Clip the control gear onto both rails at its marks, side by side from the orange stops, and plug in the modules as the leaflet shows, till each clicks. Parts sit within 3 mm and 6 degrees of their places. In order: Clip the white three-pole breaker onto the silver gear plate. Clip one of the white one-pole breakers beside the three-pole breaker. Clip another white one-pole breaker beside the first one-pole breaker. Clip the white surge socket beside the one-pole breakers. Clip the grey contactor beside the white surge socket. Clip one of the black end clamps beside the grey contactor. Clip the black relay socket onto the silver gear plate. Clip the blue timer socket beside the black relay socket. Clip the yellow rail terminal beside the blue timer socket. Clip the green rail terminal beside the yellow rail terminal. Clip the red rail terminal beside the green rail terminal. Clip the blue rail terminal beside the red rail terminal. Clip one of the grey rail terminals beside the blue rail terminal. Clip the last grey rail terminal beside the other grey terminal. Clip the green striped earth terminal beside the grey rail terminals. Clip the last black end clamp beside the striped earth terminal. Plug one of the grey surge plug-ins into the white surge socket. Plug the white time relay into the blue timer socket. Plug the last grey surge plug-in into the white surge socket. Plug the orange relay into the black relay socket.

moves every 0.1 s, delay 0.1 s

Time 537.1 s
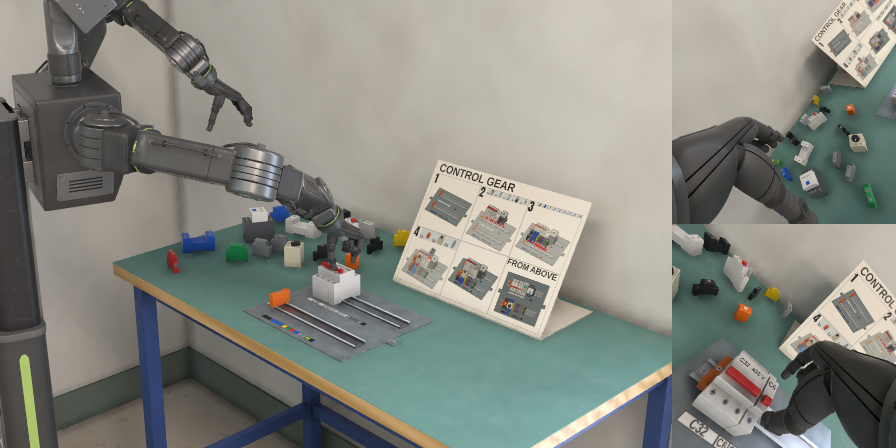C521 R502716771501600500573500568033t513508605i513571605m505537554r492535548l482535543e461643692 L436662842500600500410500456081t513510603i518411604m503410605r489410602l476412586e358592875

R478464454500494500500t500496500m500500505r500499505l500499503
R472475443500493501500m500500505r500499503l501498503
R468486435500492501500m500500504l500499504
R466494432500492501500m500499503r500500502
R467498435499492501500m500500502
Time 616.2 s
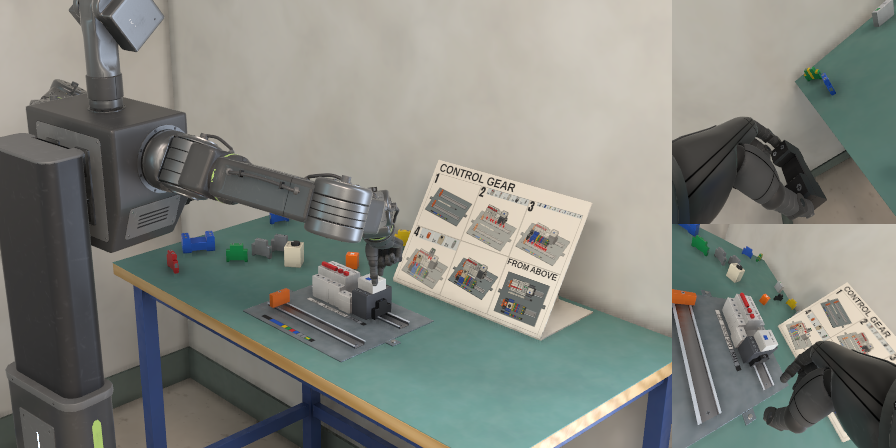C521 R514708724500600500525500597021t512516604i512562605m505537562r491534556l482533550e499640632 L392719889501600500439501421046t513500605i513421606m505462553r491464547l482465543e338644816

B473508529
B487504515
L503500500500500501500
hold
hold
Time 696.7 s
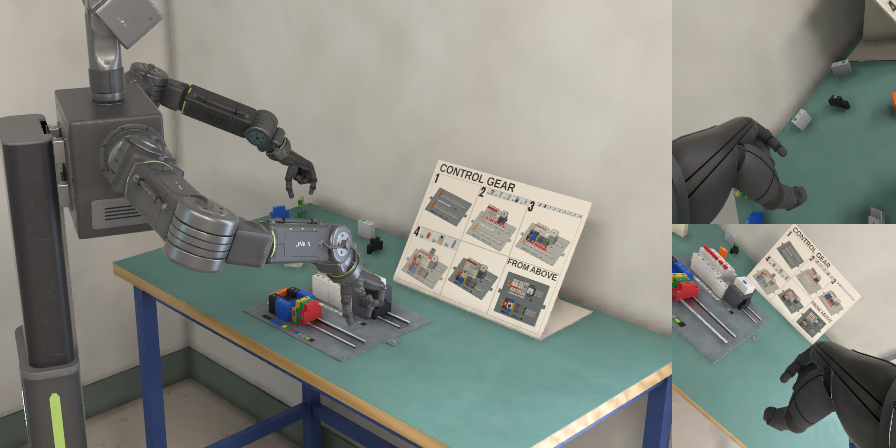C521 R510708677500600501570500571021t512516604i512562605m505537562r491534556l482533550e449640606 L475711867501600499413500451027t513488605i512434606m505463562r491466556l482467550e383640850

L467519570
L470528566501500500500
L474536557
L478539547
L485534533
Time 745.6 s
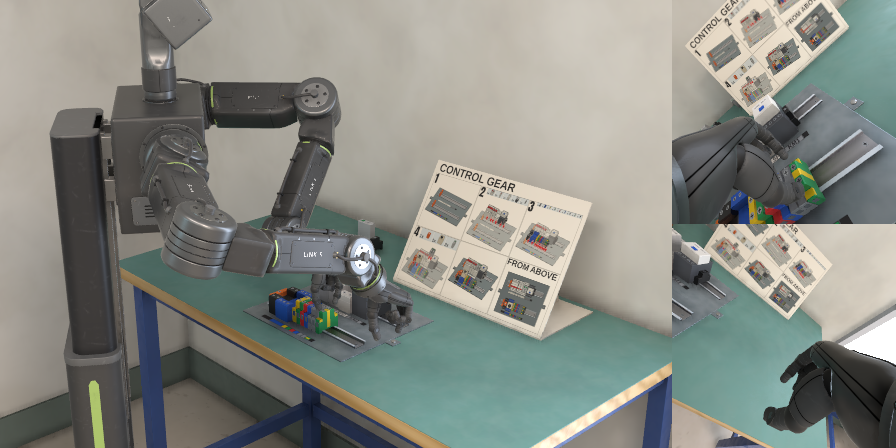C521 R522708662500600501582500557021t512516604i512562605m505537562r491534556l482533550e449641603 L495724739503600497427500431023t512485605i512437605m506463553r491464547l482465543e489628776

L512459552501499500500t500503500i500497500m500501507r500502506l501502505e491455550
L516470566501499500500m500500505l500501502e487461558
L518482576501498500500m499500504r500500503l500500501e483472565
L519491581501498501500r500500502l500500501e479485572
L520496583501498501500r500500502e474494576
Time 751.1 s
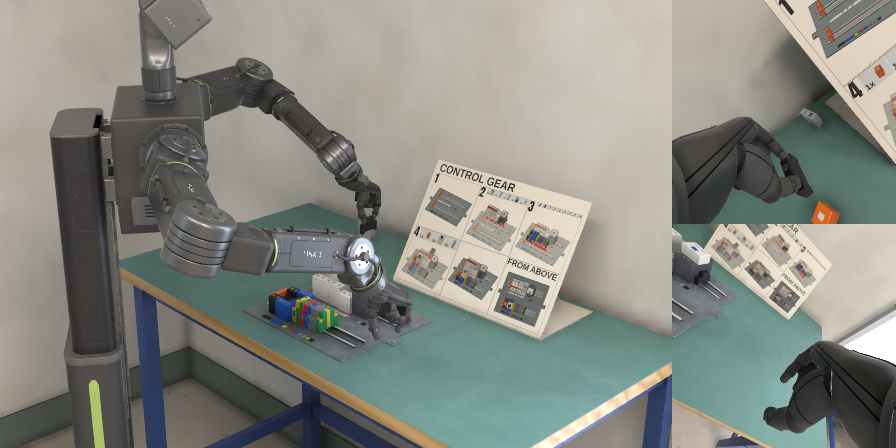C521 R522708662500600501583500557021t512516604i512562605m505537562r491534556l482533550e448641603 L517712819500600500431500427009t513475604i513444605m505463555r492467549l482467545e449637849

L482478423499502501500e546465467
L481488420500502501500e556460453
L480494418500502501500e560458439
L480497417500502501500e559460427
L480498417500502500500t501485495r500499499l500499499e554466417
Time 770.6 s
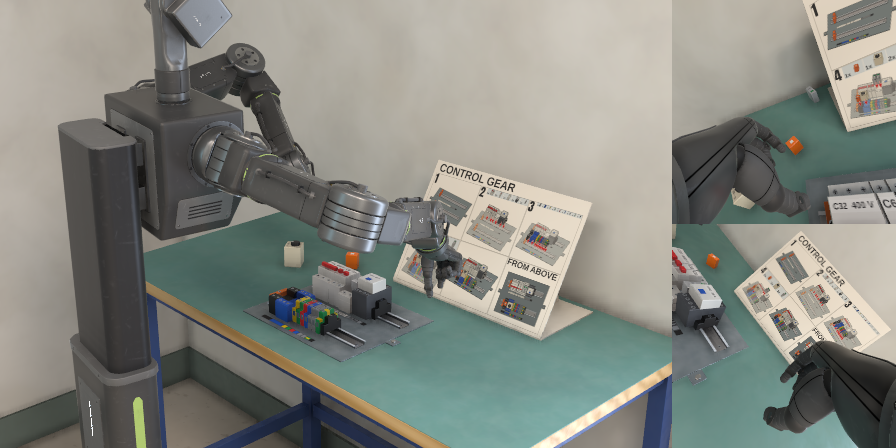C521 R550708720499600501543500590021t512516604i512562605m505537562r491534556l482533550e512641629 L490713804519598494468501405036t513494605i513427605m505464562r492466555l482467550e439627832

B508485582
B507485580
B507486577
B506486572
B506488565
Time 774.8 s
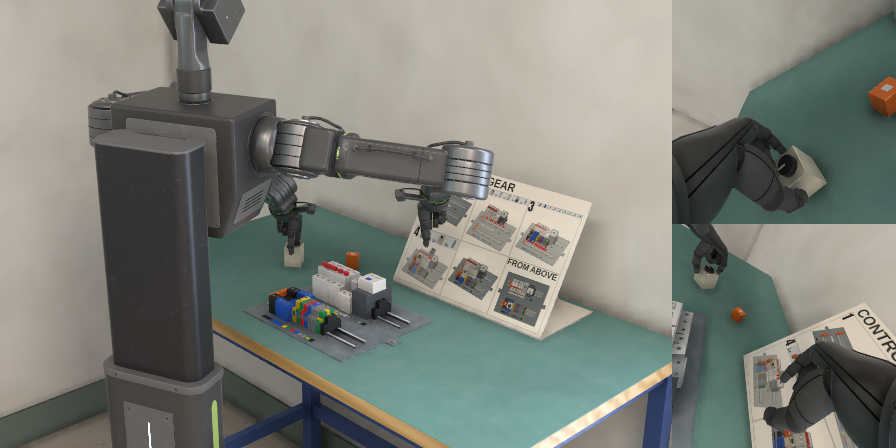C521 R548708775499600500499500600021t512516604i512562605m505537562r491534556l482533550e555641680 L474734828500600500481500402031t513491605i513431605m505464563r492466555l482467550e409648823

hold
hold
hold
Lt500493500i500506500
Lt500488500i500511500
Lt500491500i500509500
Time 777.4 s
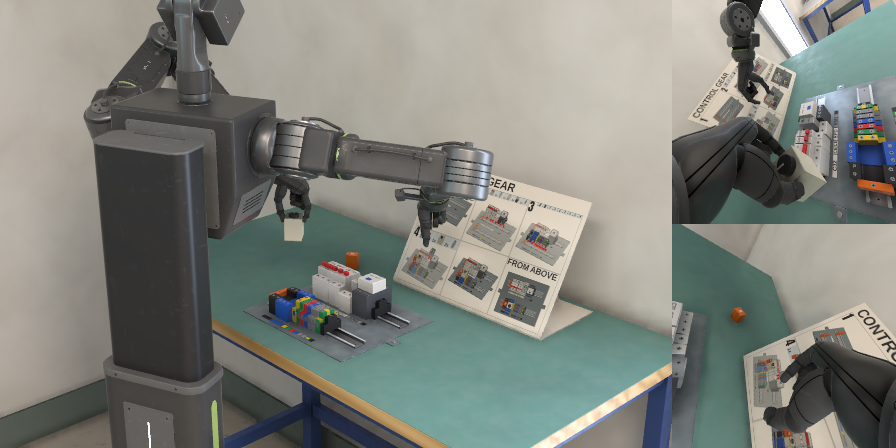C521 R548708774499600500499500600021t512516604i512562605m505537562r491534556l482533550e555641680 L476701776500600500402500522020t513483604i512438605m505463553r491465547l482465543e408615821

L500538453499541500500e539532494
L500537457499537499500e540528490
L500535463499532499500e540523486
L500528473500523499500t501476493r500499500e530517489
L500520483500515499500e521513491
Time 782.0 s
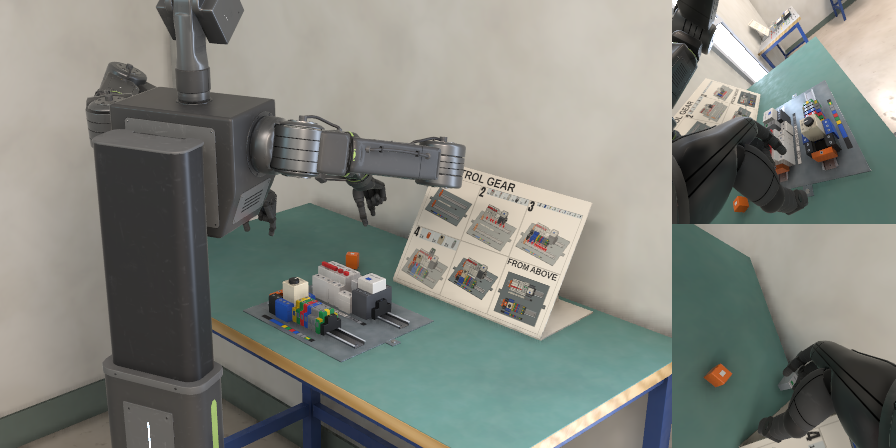C521 R524713822522597491535501594038t512505604i512573605m505537562r491534556l482533550e549653740 L451704785500600500406500534032t513491604i513431605m505463562r492466555l482467549e370635825

R563532543498511492500e481506529 L456505546501476501500
R566534539498510493500e478516527 L461508541500479501500
R562535534498509493500e475520525 L470510531500484501500l500500501
R554534528499508494500 L479510522500488501500
R540528519 L488507512
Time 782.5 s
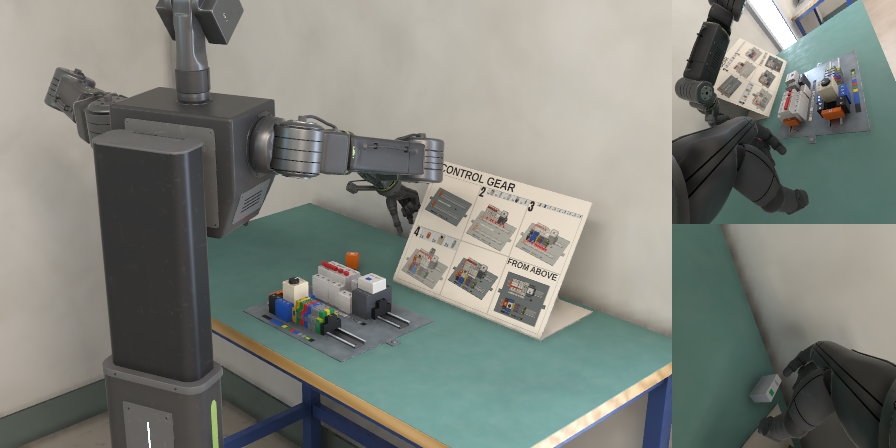C521 R545726836528595484546501589038t512505604i512573605m505537562r491534556l482533550e540658752 L439707798500600500401500511032t513491604i513431605m505463562r492466556l482467550e348637816

R527520511500503497500
R515512504 L498501500
L500500498501500500500
L500500498
hold
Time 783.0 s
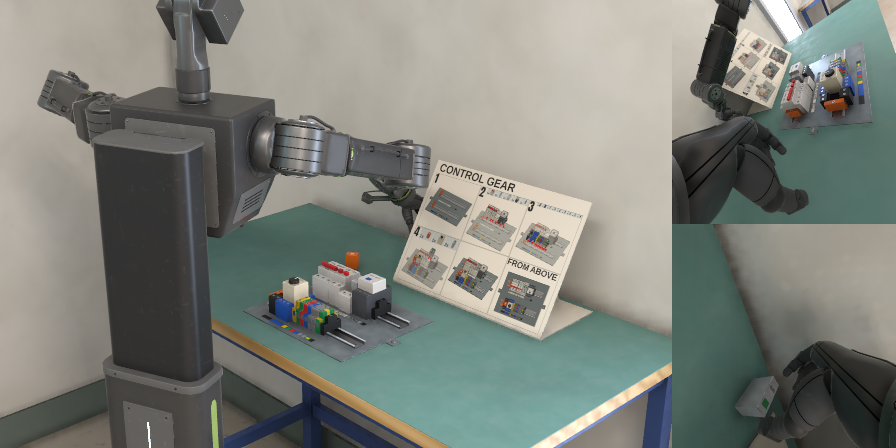C521 R552731839530594483549500587038t512505604i512573605m505537562r491534556l482533550e536661755 L438708800500600500400500508032t513491604i513431605m505463562r492466556l482467550e346637815

hold
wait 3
R501499499 L501499498
L502499498
hold
hold
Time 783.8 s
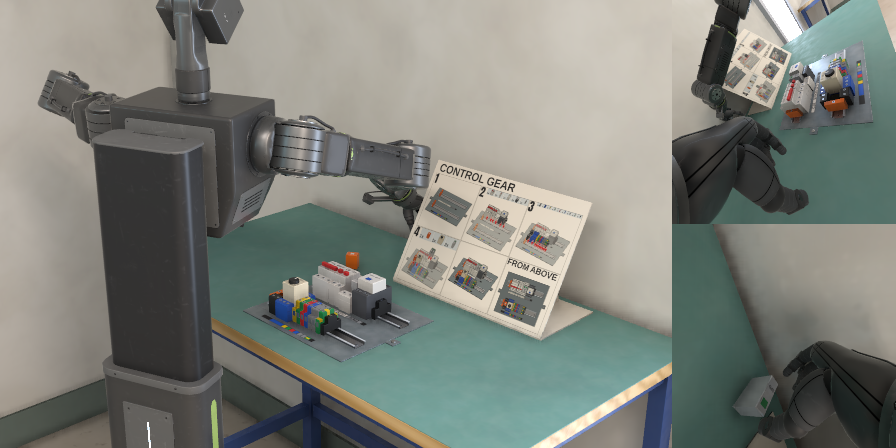C521 R552731839530594483549500587038t512505604i512573605m505537562r491534556l482533550e536661755 L438708800500600500400500508032t513491604i513431605m505463562r492466556l482467550e347637816

hold
hold
R499505498
R500510498
R500514498
R500515498
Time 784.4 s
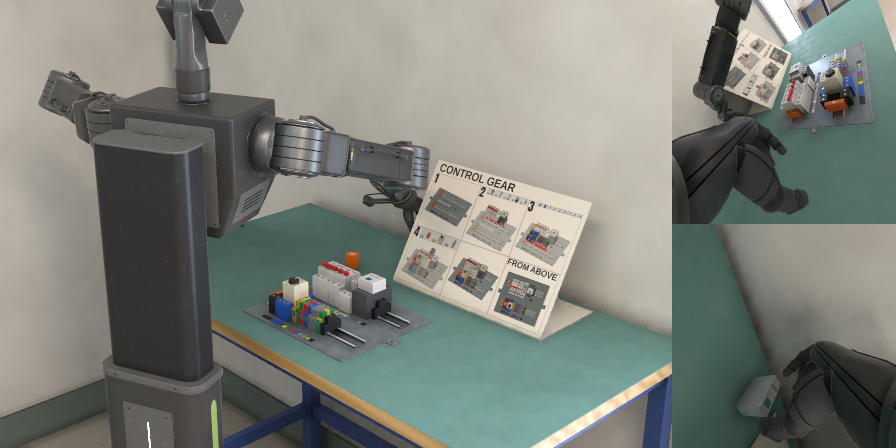C521 R552734839530594483549500587038t512505604i512573605m505537562r491534556l482533550e535663756 L438708800500600500400500508032t513491604i513431605m505463562r492466556l482467550e347637816

hold
R499505499
hold
hold
hold
R500500499t500504500i500496500
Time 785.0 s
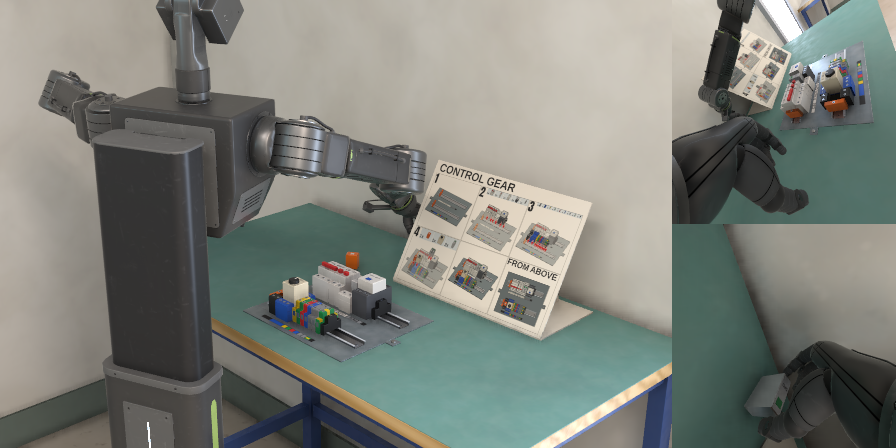C521 R552736839530594483549500587038t512505604i512573605m505537562r491534556l482533550e534664756 L438708800500600500400500508032t513491604i513431605m505463562r492466556l482467550e347637816

R500501499t500510500i500490500
R500500499t500505501i500493501
R499498498t501507500i501493500m500500499r500500499l500500499
R498493497500498500500t501514498i501487498m500500497r500500498l500500498
R495487495500495500500t502522495i502480495r500500497
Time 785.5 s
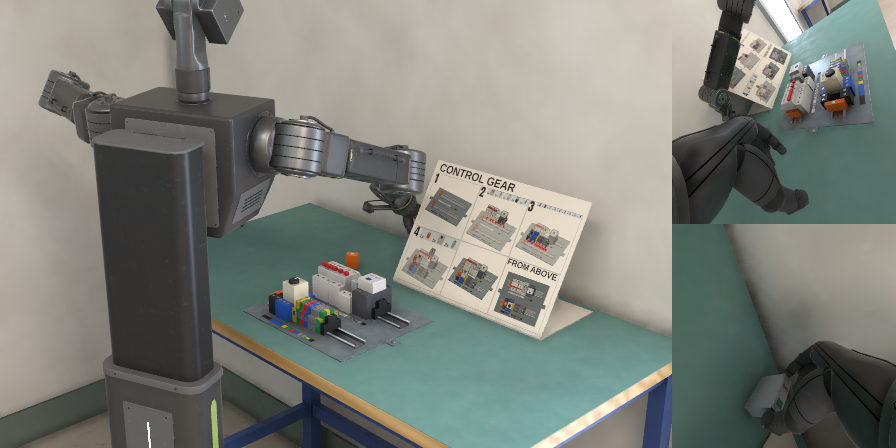C521 R552736839530594483548500588027t513512605i513565605m505537561r491534555l482533549e534664756 L438708800500600500400500508032t513491604i513431605m505463562r492466556l482467550e347637816

R488475491500488500500i502480495m500500497l501500498
R479464486500479500500t501523495i503478495m500500497r500500498l501500498e530477476
R470454479500470500500r500500498e537469465
R462448473500463501500m500500497r500500498l500500498
R457444470500458501500
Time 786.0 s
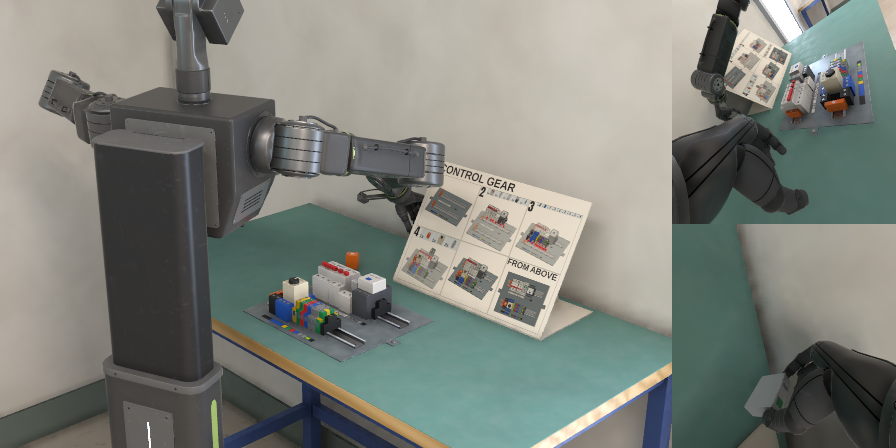C521 R544723834534594493521499598025t512513604i514565605m505537557r492533552l482533546e546656745 L438708800500600500400500508032t513491604i513431605m505463562r492466556l482467550e347637816

R456443469499456501500m500500498r500500498l500500498
R456443469499455501500m500500498r500500498
R456444469499455501500
R458449468500455501500e514468470
R461457467500455501500t503522495m500501499r500501499l500501499e512470471
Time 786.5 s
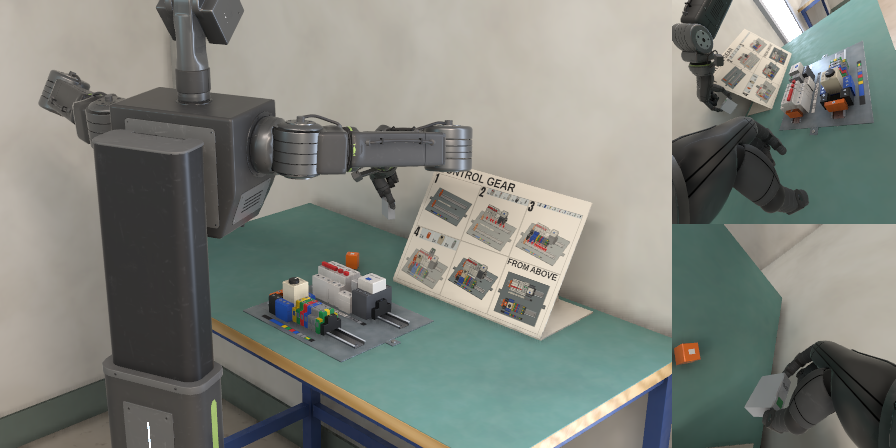C521 R526701823532594514461500592025t512513604i514565605m505537554r492533549l482533544e555643730 L438708800500600500400500508032t513491604i513431605m505463562r492466556l482467550e347637816

R466469464500455501500
R471480462499455501500
R474489460499455501500
R476495460500455501500r500501499l500501499
R478498459500455502500
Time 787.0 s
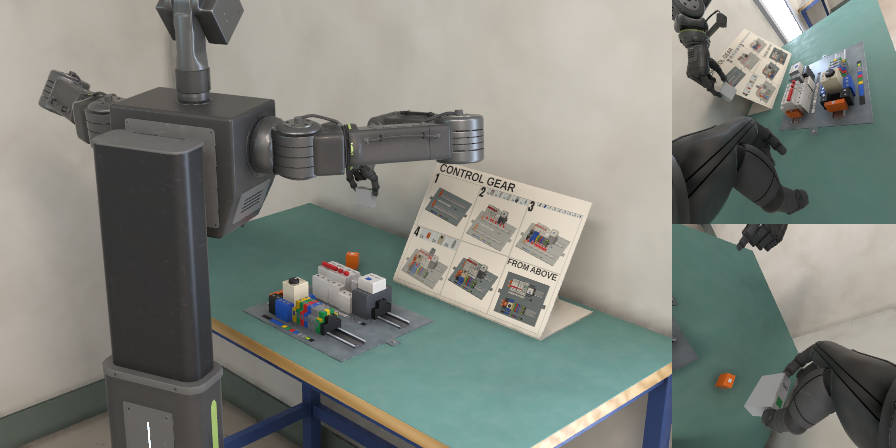C521 R514693808519594529415501552026t513513604i514565605m505538553r492534548l482534543e558637719 L438708800500600500400500508032t513491604i513431605m505463562r492466556l482467550e347637816

R480501458500454502500
R485506456499454501500
R490511453499454501500r500501499
R496517449499454501500
R501523446499455501500e501509486
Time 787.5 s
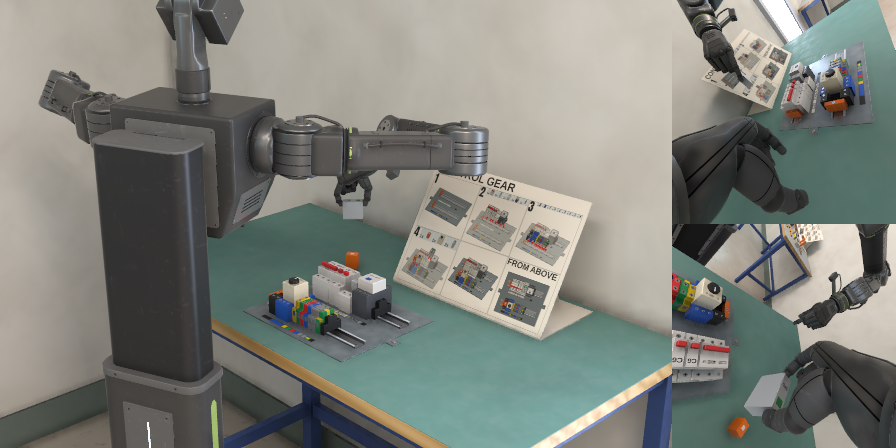C521 R508696791498594534400501492026t513513604i514565605m505538553r492536547l482535543e559642713 L438708800500600500400500508032t513491604i513431605m505463562r492466556l482467550e347637816

R505527445499456501500e500509489
R506530447499457501500e500508492
R506532454499463501500e499510497
R505533462499470501500e499510499
R503530474499480500500e499509502
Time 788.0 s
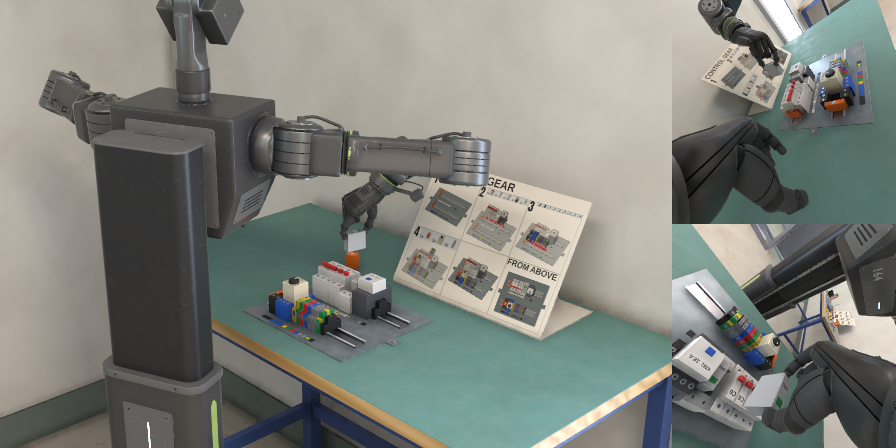C521 R510708771480594528419500441026t513513604i514565605m505538553r492536547l482535543e559645708 L438708800500600500400500508032t513491604i513431605m505463562r492466556l482467550e347637816

R501524484499488500500
R500514492
R500507497
hold
hold
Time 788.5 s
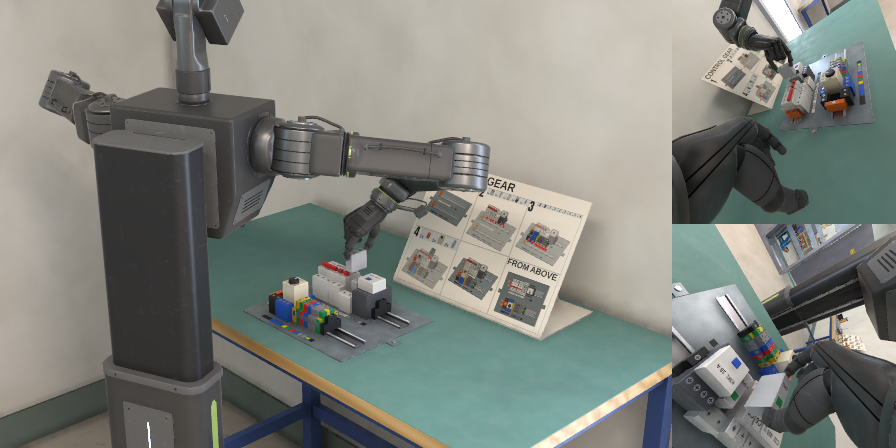C521 R510714767477594525426499433026t513513604i514565605m505538553r492536547l482535543e559647709 L438708800500600500400500508032t513491604i513431605m505463562r492466556l482467550e347637816

hold
R499499499
hold
hold
R498499500
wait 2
R499499499
hold
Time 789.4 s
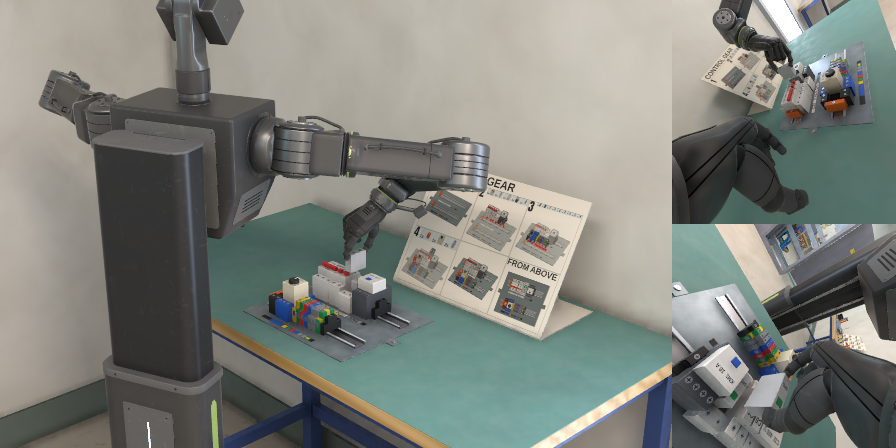C521 R510714767477594525426499433026t513513604i514565605m505538553r492536547l482535543e559647709 L438708800500600500400500508032t513491604i513431605m505463562r492466556l482467550e347637816

hold
R500501500501500500500
R500503501501501500500
R500508501
R500513500501501500500
R499520499
R499525499
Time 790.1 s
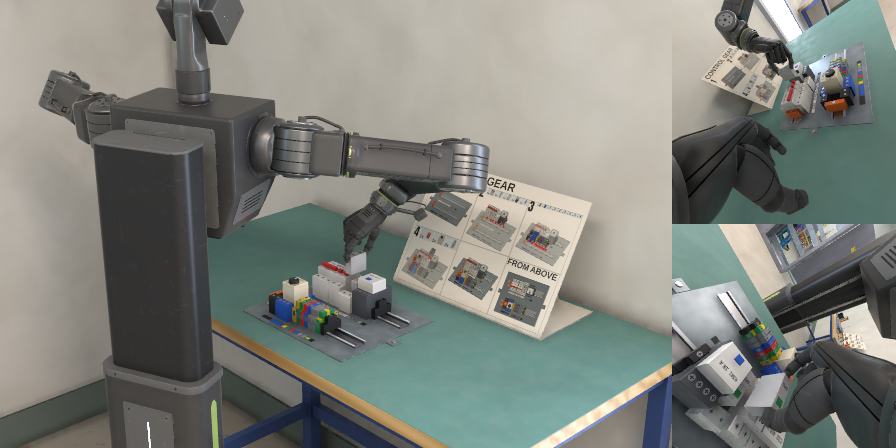C521 R510717768477594526425500434026t513513604i514565605m505538553r492536547l482535543e558649710 L438708800500600500400500508032t513491604i513431605m505463562r492466556l482467550e347637816

R500525499
R500522499
R500517499
R499514499
R499511499
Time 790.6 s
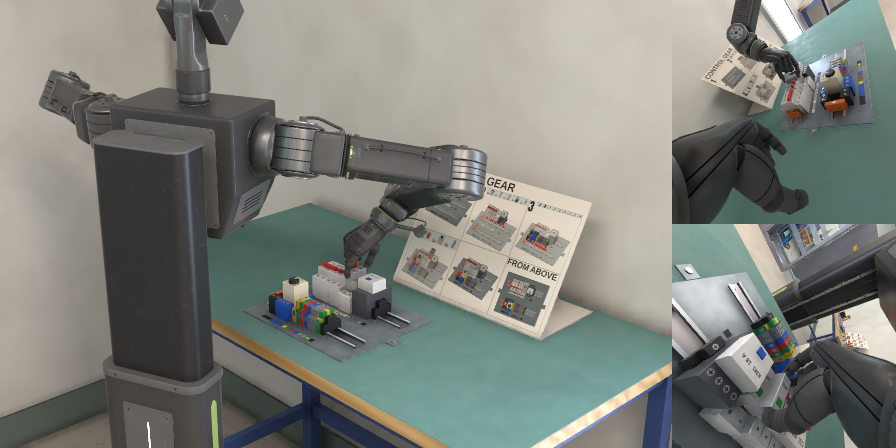C521 R510726768477594526425500434026t513513604i514565605m505538553r492536547l482535543e558652712 L438708800500600500400500508032t513491604i513431605m505463562r492466556l482467550e347637816

R499511499
R499513499t504522495
R500515500
Re498505507
hold
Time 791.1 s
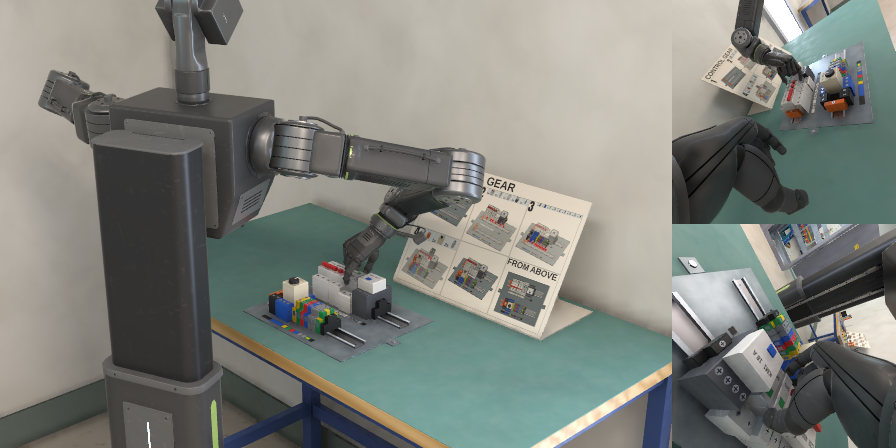C521 R510730768477594526425500434026t512513604i513565605m505538553r492536547l482535543e557654713 L438708799500600501400500508032t513491604i513431605m505463562r492466556l482467550e347637816

R499501499500500500500t502522495
R500494500 L500500500
R500493500
hold
R499496499
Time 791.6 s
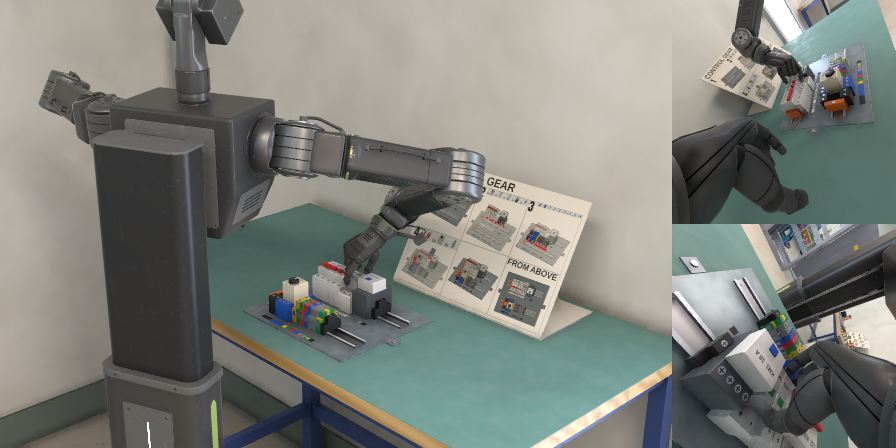C521 R510729768477594526425500434026t513514604i514565605m505538553r492536547l482535543e557653713 L438708800500600500400500508032t513491604i513431605m505463562r492466556l482467550e347637816

hold
hold
hold
R499496499t500511498i500488498
R499495499t499500500i500499500
R500490499t500499500i500501500
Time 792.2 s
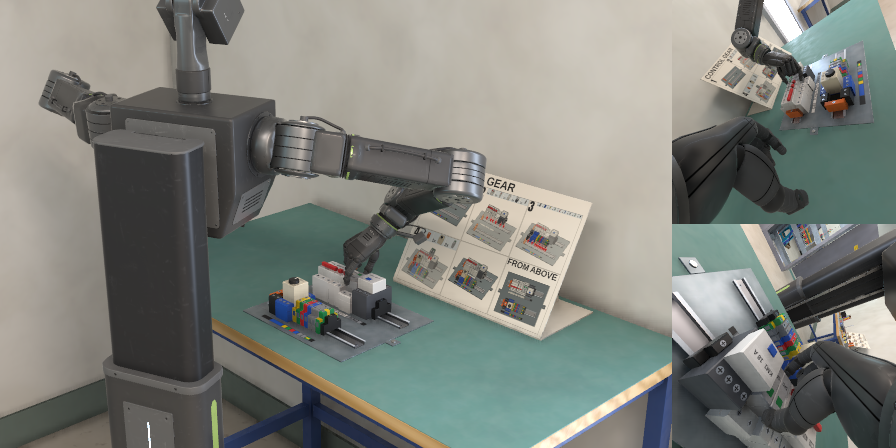C521 R510728768477594526425500434028t513512604i514566606m505538553r492536547l482535543e557653712 L438708800500600500400500508032t513491604i513431605m505463562r492466556l482467550e347637816

R500482500t500499500i500502500
R499470506499503499500t500498500i500502500
R499459514498507498500t500497500i500502500e502485504
R498454529495515497500t500493500i500506500m500499504r500498502l500499501e502482512
R497455543493522496500t500495500i499504500m500500505r500499505l500498504e499483526
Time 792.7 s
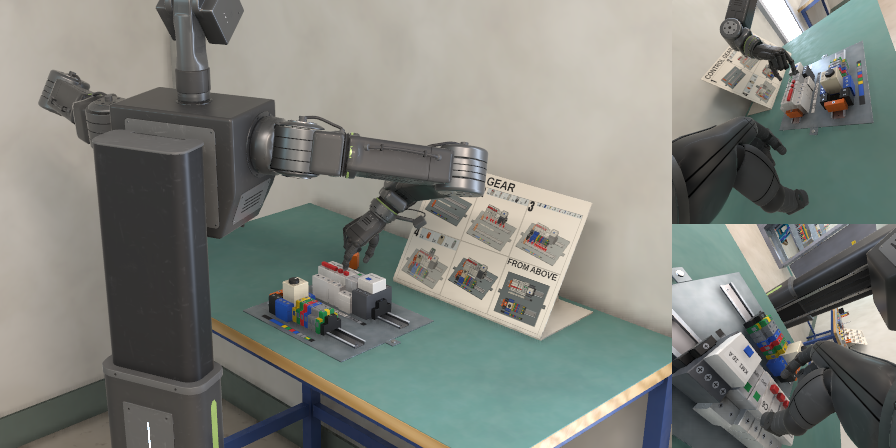C521 R510715773482595526419500441035t513507604i514572606m505537555r492534548l482534543e558648712 L438708799500600500400500508032t513491604i513431605m505463562r492466556l482467550e347637816

R496465559490530495500i499503500m500500505r500499504l500499503
R495479570489535495500m500500505l501499505
R495497575487537495500r500501503
R496514575487537496500m500499503r500500503l501500503e479507560
R497531571488535498500e474514559
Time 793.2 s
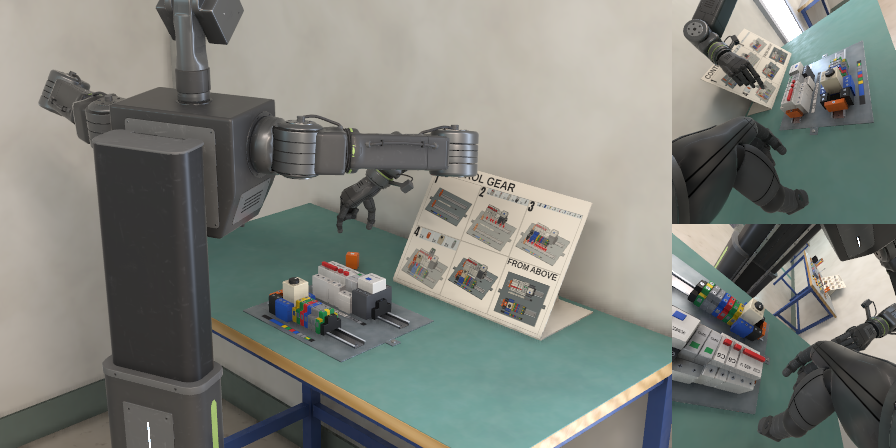C521 R509710798496599515402499480037t513505604i513573606m505537561r492535553l482533549e554646732 L438708800500600500400500508032t513491604i513431605m505463562r492466556l482467550e347637816

R497544566489533499500m500500501r500500502l500500501
R497551556491529499500r500500501
R498550547493524499500
R499541532495518499500r500499501
R499530520498512500500
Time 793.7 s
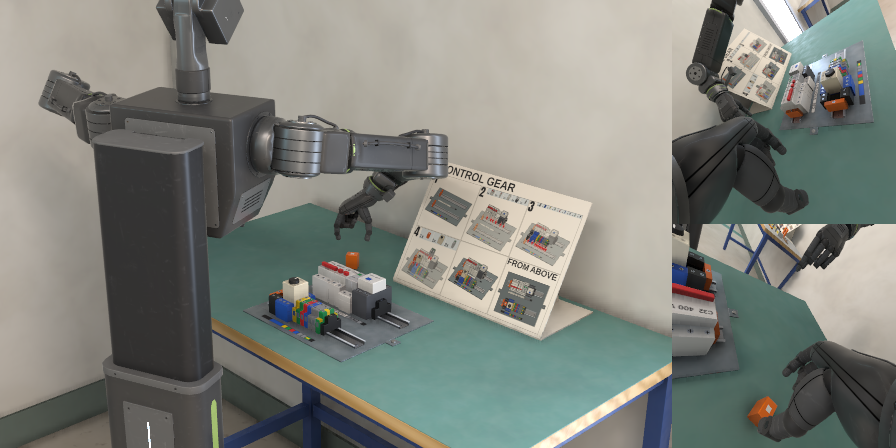C521 R509727821500600501402500518037t513505604i513573606m505537562r492534555l482533550e542656751 L438708800500600500400500508032t513491604i513431605m505463562r492466556l482467550e347637816

R500518509
hold
hold
R500501499500500499500
hold
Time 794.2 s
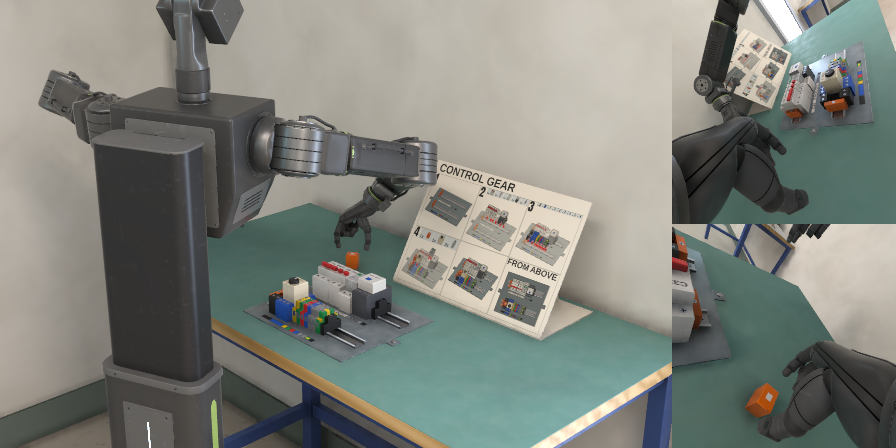C521 R509732823500600500403500523037t513505604i513573606m505537562r492533556l482533550e539659753 L438708800500600500400500508032t513491604i513431605m505463562r492466556l482467550e347637816

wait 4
R500500498
hold
hold
R500502498t500505500i500496500
R500506498
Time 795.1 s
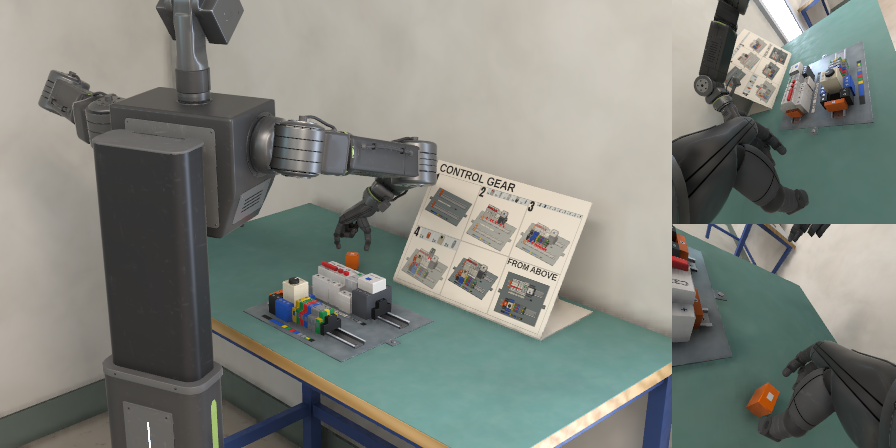C521 R509733823500600500403500523034t513507604i513571606m505537562r492533556l482533550e539659753 L438708800500600500400500508032t513491604i513431605m505463562r492466556l482467550e347637816

R500511498t500505500i500496500
R500515498t500504500i500496500
R500515498t500504500i500496500
R500512498
R500507498t500510499i501490499m500500498r500500498l500500499
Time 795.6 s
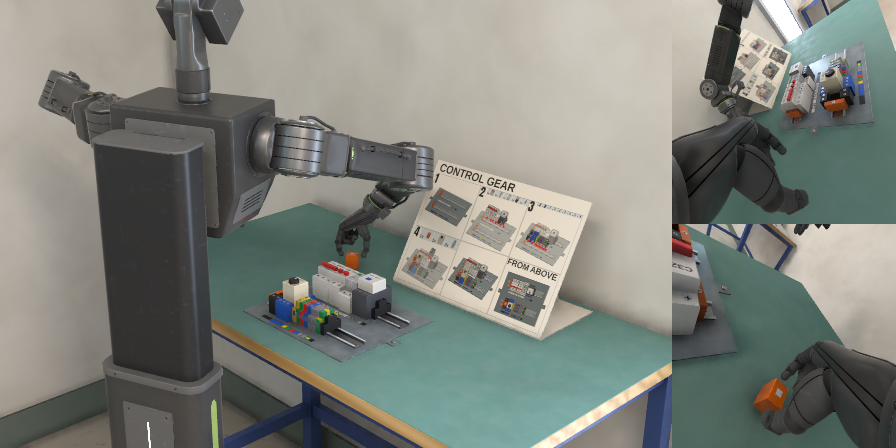C521 R509738823500600500403500523026t513513604i513566606m505537562r492533556l482533550e537663753 L438708800500600500400500508032t513491604i513431605m505463562r492466556l482467550e347637816

Rt500501500i500497500m500499500r499500500l500500501
Ri500501500m500500501l500500501
R499500499m500500501r500500501
hold
hold
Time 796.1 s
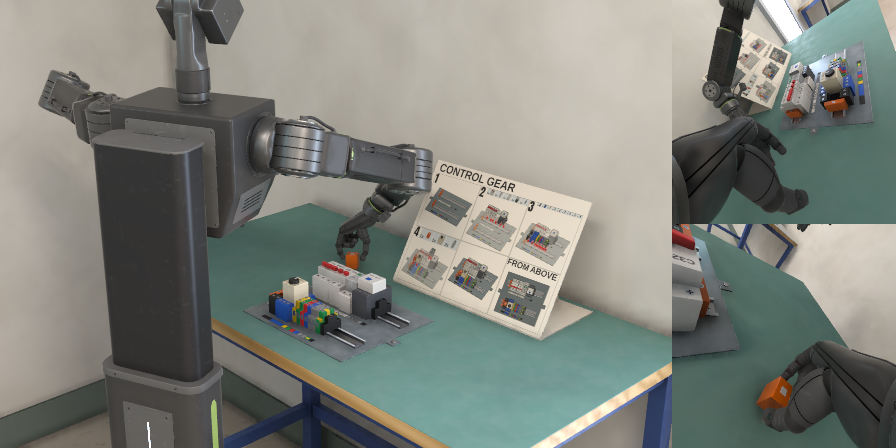C521 R509739823500600500403500523024t513514604i513564605m505536562r492533556l482533550e537663753 L438708800500600500400500508032t513491604i513431605m505463562r492466556l482467550e347637816

R500499499
Rt500503500i500497500
Rt500509500i500491500
R500500499t500512500i500488500
Rt500504499i500496499l500500499
R500498499t500510498i501489497m500500498r500500498l500500498e499497503
R499493498500499501500t502519494i503481493m500500497
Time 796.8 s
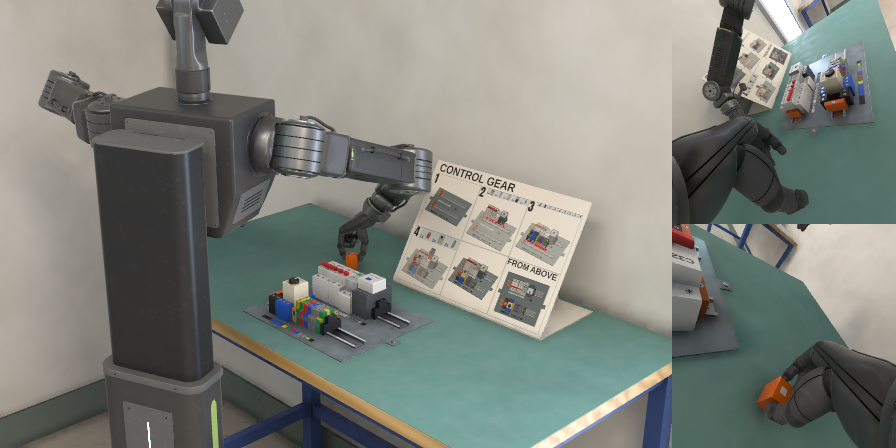C521 R509739823500600500403500523014t513521604i513557605m505537562r492533555l482533550e537663753 L438708800500600500400500508032t513491604i513431605m505463562r492466556l482467550e347637816

R498485496500498501500t502523492i503478492r500500497l501500498
R494474489500495500500m500500497l501501498
R490462481500492500500t502524492i504478492r500500498
R483451470500487500500t502523492m500500497r500500498l500500498e522470485
R477445461500483501500r500500498l500500498e523466481
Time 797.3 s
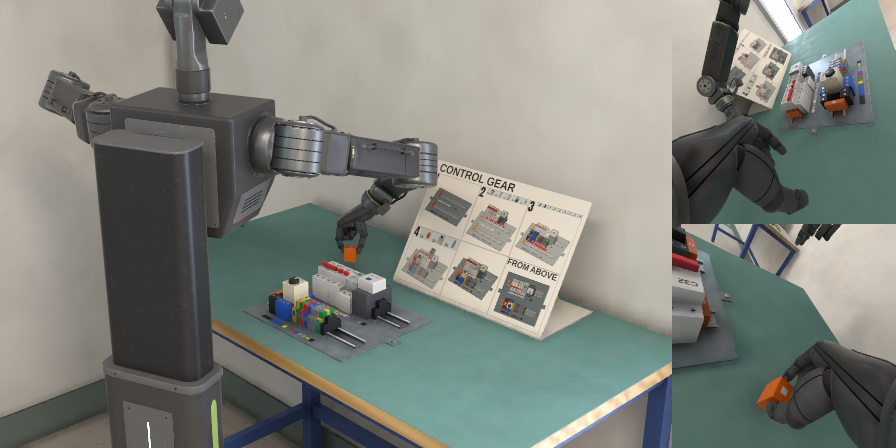C521 R506728818500600500401500516012t512522604i515557605m505537558r492533552l482534547e542656750 L438708800500600500400500508032t513491604i513431605m505463562r492466556l482467550e347637816

R472443454500480501500
R470445450500478501500t504523492i501477491m500500498r500500498l500500498
R469452448499477500500
R469461447499476500500e510480487
R468474446499475500500t505523492m500501498r500501498l500501499e506485492
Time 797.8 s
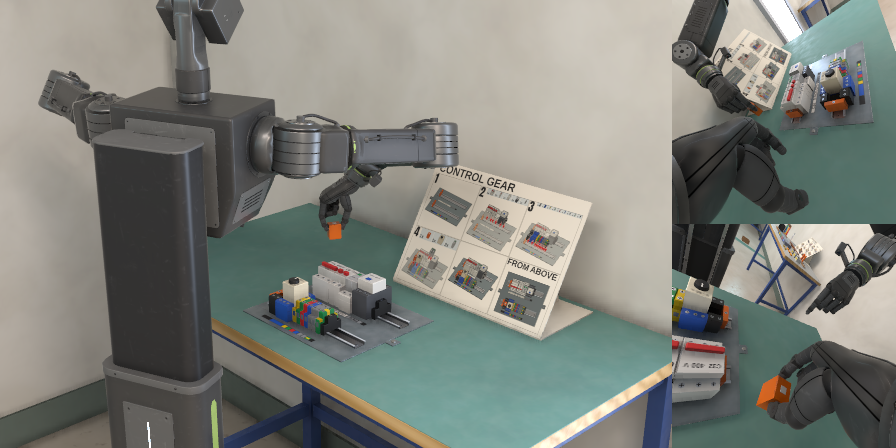C521 R496709801500600501401500490012t511523604i518556605m505537555r492533549l482533544e550644742 L438708800500600500400500508032t513491604i513431605m505463562r492466556l482467550e347637816

R467485445499475501500e504491494
R467493445499475501500t507523492e501498498
R467499445498475501500e499501502
R467506445499475500500t507523492r499501499l500501499e497506505
R468513446499475501500e494507510
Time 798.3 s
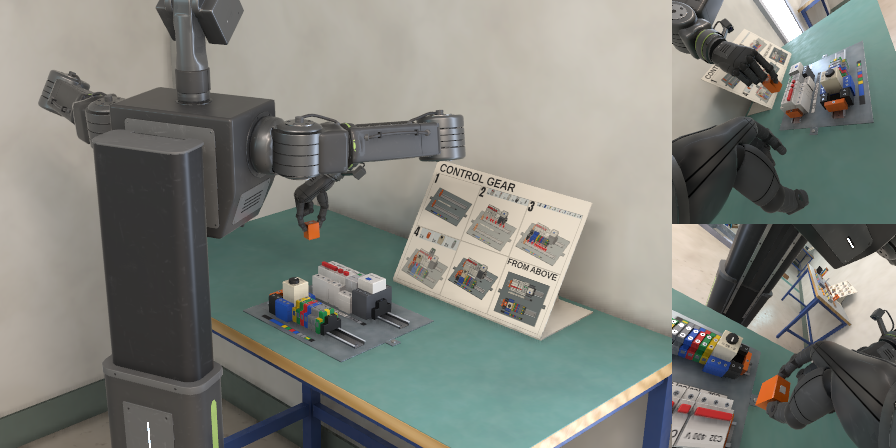C521 R483704780500600501410500457013t513522604i519556605m505538553r492534548l482534543e551642740 L438708800500600500400500508032t513491604i513431605m505463562r492466556l482467550e347637816

R471522451499478501500e492512512
R475527458499481501500e490518513
R482526470499487500500e492516511
R488521480500491500500
R494513489t505524492i498476491r500501500
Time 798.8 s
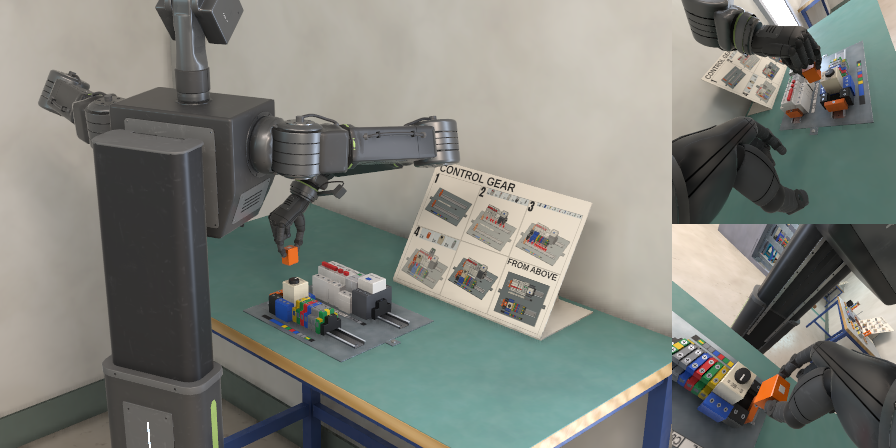C521 R473713764500600500424500435013t515522604i519556605m505538553r491535547l482535543e548648745 L438708800500600500400500508032t513491604i513431605m505463562r492466556l482467550e347637816

hold
hold
hold
hold
R499500500501499502500
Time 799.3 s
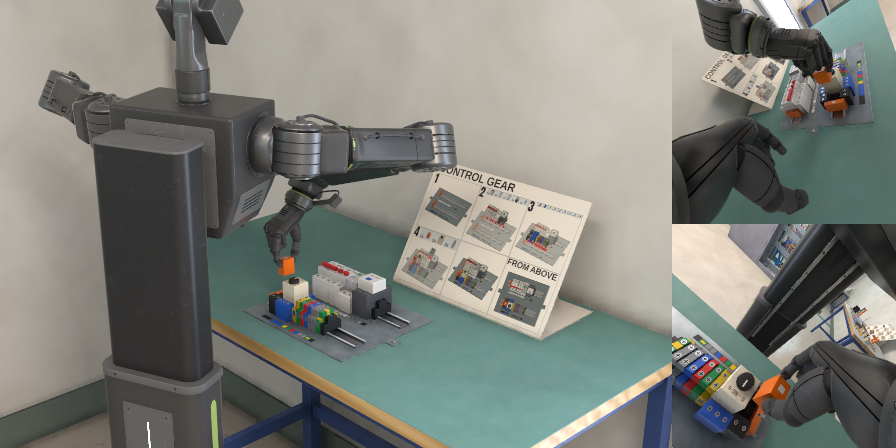C521 R471716762500600500426500432013t519522604i516557606m505538553r491536547l482535542e547649745 L438708800500600500400500508032t513491604i513431605m505463562r492466556l482467550e347637816

R499501500503497504500
R499504501504496505500
R500507500
R500512500502498503500t500523492i501477491
R500516499
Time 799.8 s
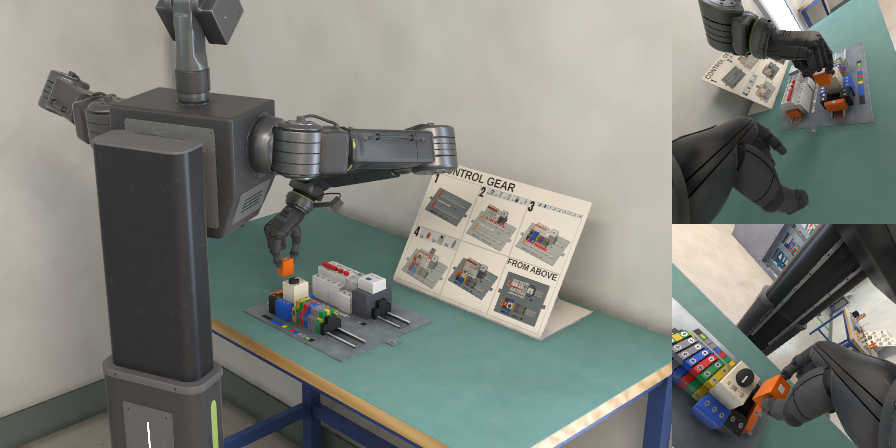C521 R471717763495600503429499430013t519522604i516557606m505538553r491536547l482535542e548651744 L438708800500600500400500508032t513491604i513431605m505463562r492466556l482467550e347637816

R500521499
R500524499i498476490
R500522499
R500518499t503523491i495475489
R500515498t508523491i491476488
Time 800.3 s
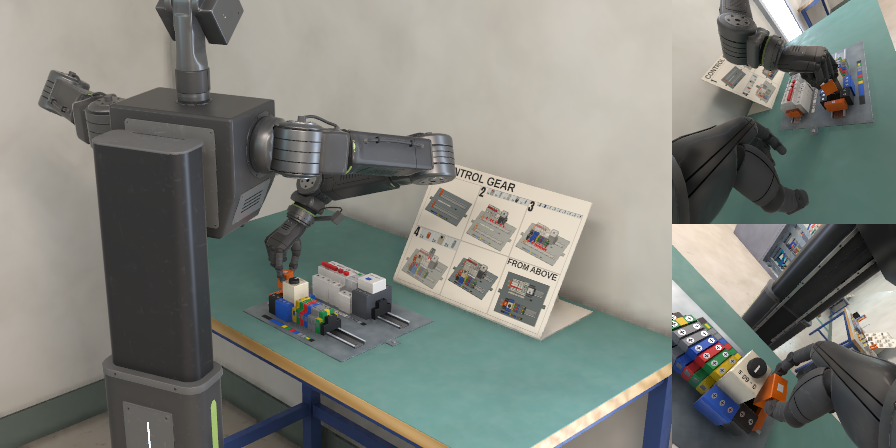C521 R471726763494600504429498430011t512523604i526554605m505538553r491536547l482535542e546656744 L438708800500600500400500508032t513491604i513431605m505463562r492466556l482467550e347637816

R500513498
R500512498i501479492
R500511499t500524492i503481494
R500515500e496506503
R500518500t495524492i504479492e496505504
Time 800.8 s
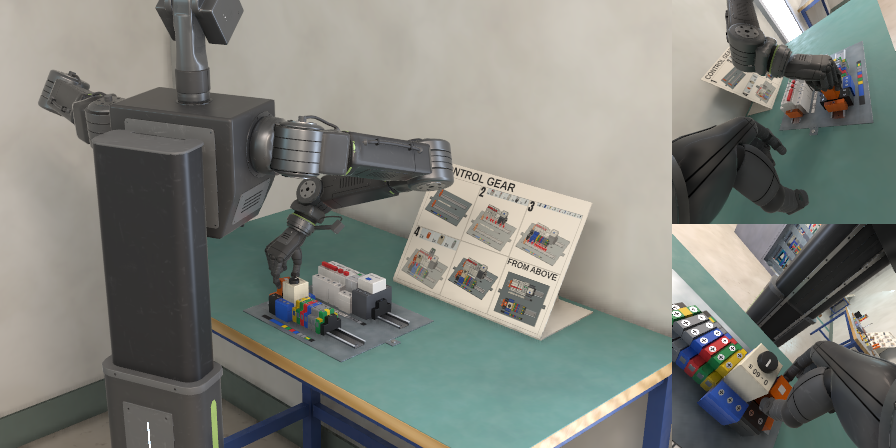C521 R471729762494600504429498429013t520521604i513555605m505538553r491536547l482535542e546657744 L438708799500600501400500508032t513491604i513431605m505463562r492466556l482467550e347637816

R500517499e496506503
R500511499e498505501
R500500498
R500494499
R500492499
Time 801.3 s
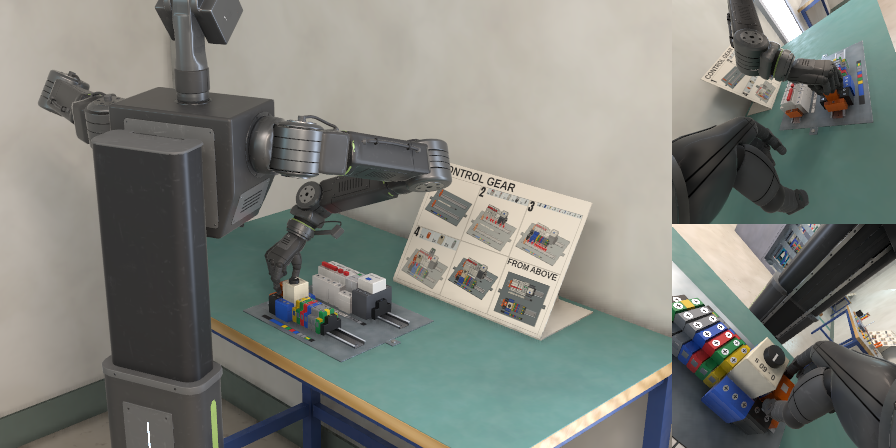C521 R471732763494600504429499429013t517522604i515556605m505538553r491536547l482535542e545658745 L438708800500600500400500508032t513491604i513431605m505463562r492466556l482467550e347637816

hold
hold
hold
hold
Rt502524492
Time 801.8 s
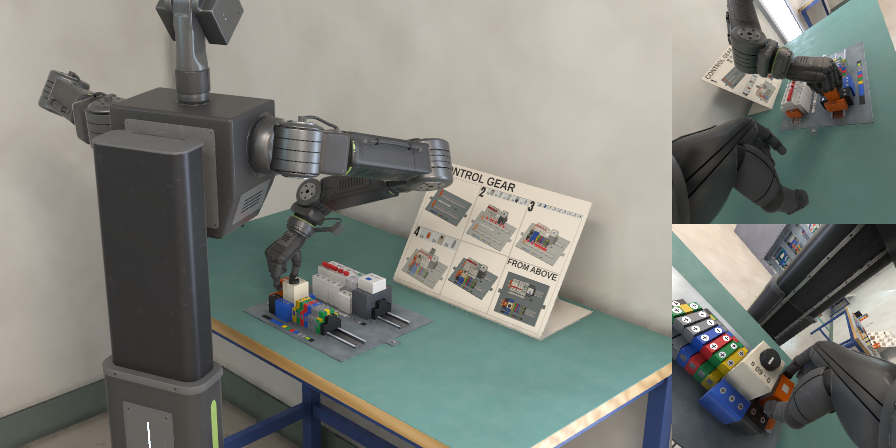C521 R471730763494600504429498429013t515522604i515556605m505538553r491536547l482535542e546657745 L438708800500600500400500508032t513491604i513431605m505463562r492466556l482467550e347637816

hold
hold
hold
R501500499
hold
